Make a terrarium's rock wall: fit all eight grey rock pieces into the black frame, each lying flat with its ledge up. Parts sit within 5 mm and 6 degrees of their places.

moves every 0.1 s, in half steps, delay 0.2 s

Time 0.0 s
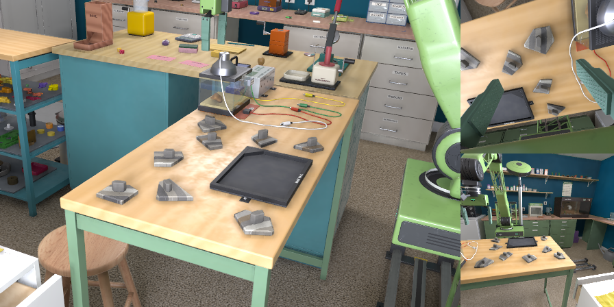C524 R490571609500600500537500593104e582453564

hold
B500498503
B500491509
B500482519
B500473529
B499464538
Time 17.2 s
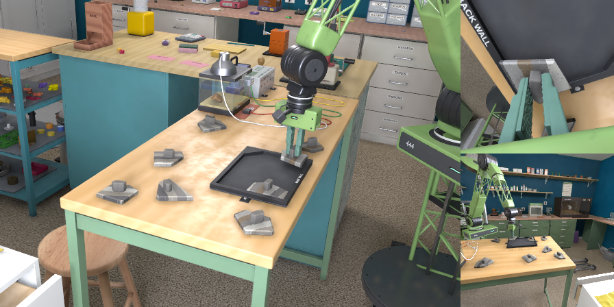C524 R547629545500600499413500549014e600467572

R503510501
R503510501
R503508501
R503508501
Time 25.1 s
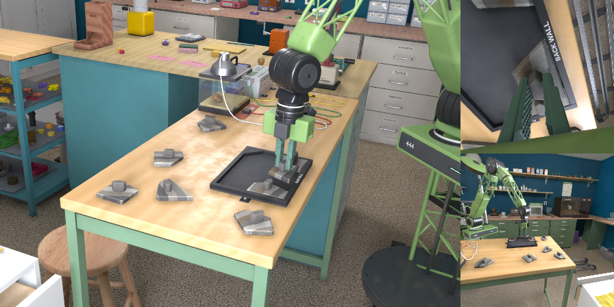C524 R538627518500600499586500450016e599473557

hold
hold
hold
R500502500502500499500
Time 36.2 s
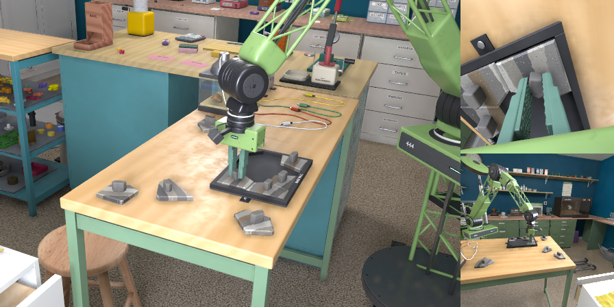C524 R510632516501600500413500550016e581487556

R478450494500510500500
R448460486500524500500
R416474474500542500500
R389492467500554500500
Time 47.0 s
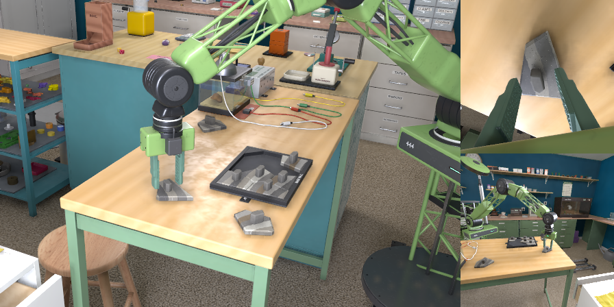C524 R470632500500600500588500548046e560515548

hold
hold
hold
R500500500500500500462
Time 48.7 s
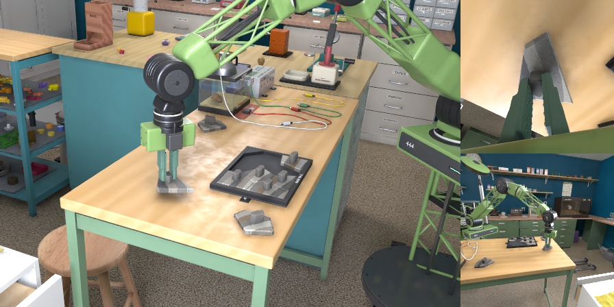C524 R470627500499600499587501549014e562513549

R546476536500440500500
R553490541500428500500
R557498543502422499500
R558498545502420499500
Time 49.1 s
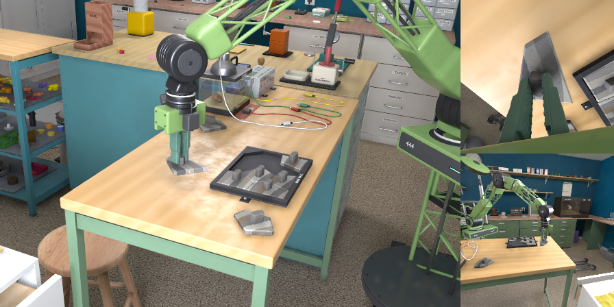C524 R478619506500600499564501577014e567503553

R559498542500420500500
R560498544500420500500
R558498545502420499500
R558500545501420497500
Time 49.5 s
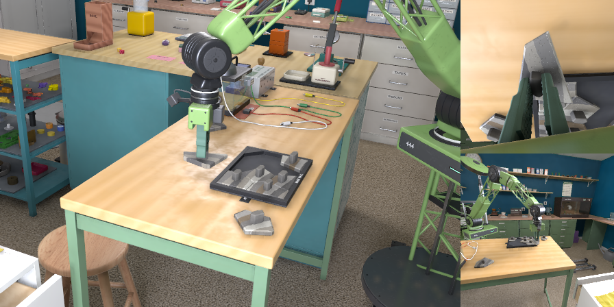C524 R490619516500600499510501599014e575492558

R557500543501422497500
R558498545500422500500
R558498545500422500500
R555498544500428500500
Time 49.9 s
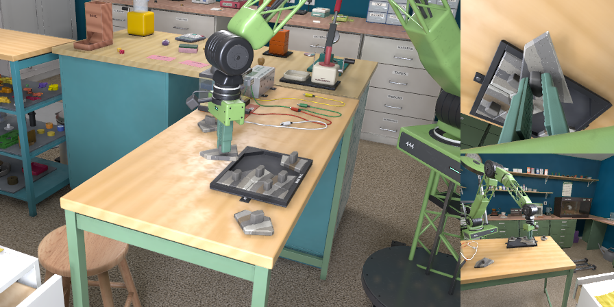C524 R503619525500600500453500588014e582483563

R553500541502440499500
R544504533502460499500
R529514523500478500500
R516526512
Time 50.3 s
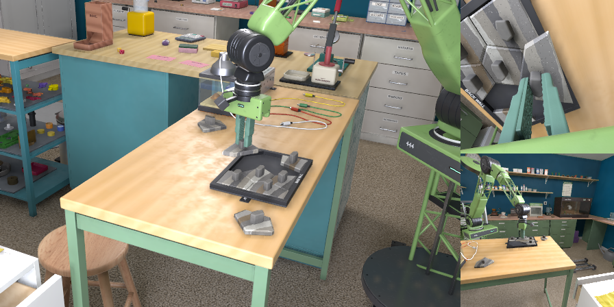C524 R515619535500600500417500555014e589476569

R506534503
R500536500502500499500
R498528501
R500514500
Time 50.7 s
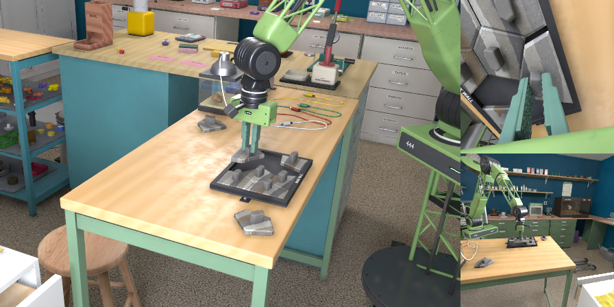C524 R518626537500600500413500550014e588476569

hold
hold
hold
R499500498497500499500
R501502497
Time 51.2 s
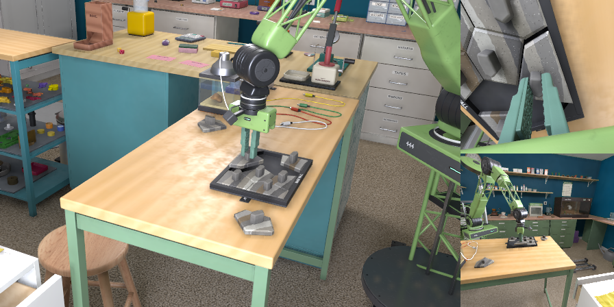C524 R518628537500600501413500550014e586478568

R501506497
R499508498
R498508501
R500508500
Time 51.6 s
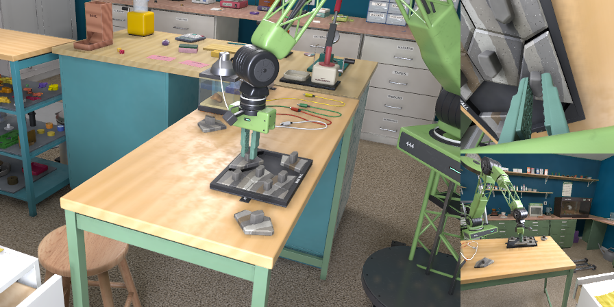C524 R518629536501600499413501550014e586478568

R499508498
R497508499
R497508499
R497506499
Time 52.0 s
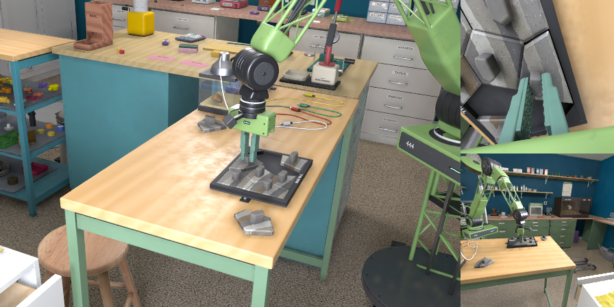C524 R517631536501600499413501550014e585479568

R499504498
hold
hold
R500500500500500500532
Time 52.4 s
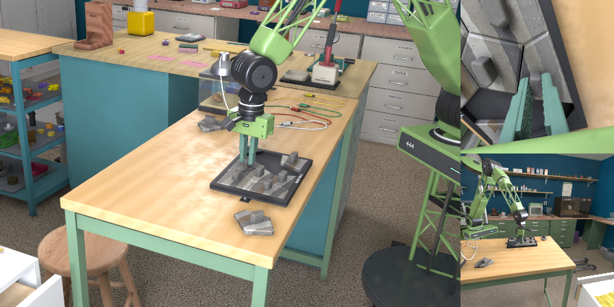C524 R517632536501600499413501550014e584480567

R500498500
R500496500
R500494500
R500486500
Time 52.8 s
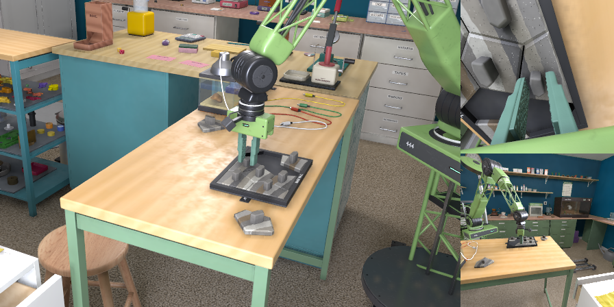C524 R517632536500600499413501550030e584480567

R499476503
R496462509501494502500
R491454521501486502500
R484460548500470500500
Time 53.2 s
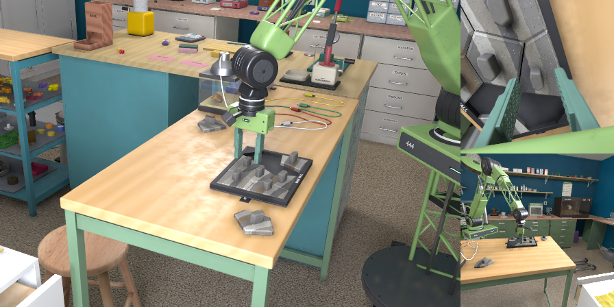C524 R517628536500600499413501550046e585479568

R473474578500454500500
R467488595500442500500
R465496600500436500500
R461502605500434500500
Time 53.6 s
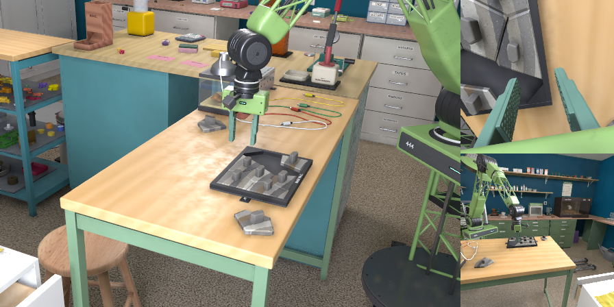C524 R512621549500600500403500525046e588474575

R461502605500434500500
R463498604500434500500
R463500604500434500500
R461500605501434502500
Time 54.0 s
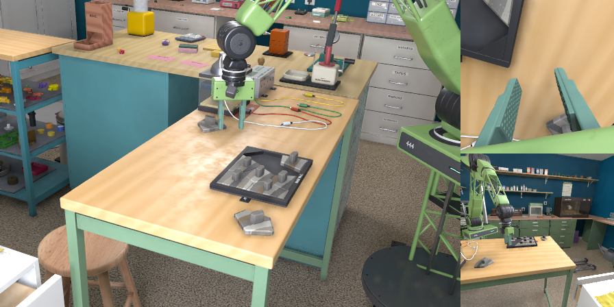C524 R505621571500600499403500476046e583474589

R462504607501434502500
R462508607500436500500
R463514600500448500500
R467520588501462502500
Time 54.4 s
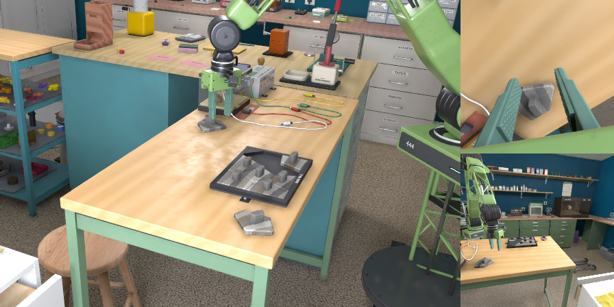C524 R497621594500600499426500433046e579476602

R479520560501478502500
R488516532
R495508512
hold
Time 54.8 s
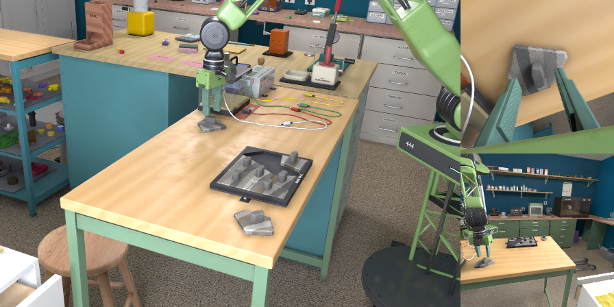C524 R491625610500600499444499417046e573480612

R500500500
hold
hold
hold
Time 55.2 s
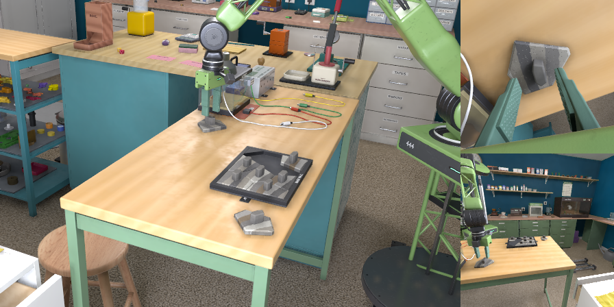C524 R490626611500600499444499417046e572481613

R501512497502500499500
R500526496
R499534494
R500530496
R499522498
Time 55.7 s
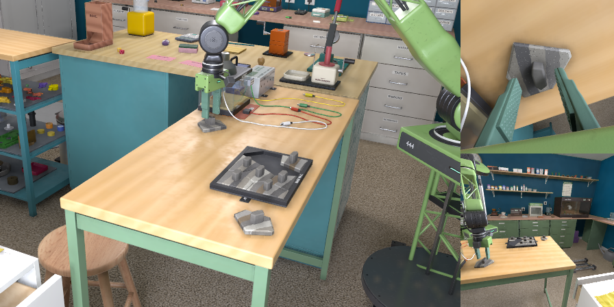C524 R490629611500600500444500417046e571483613

R500514500
hold
hold
R500500500
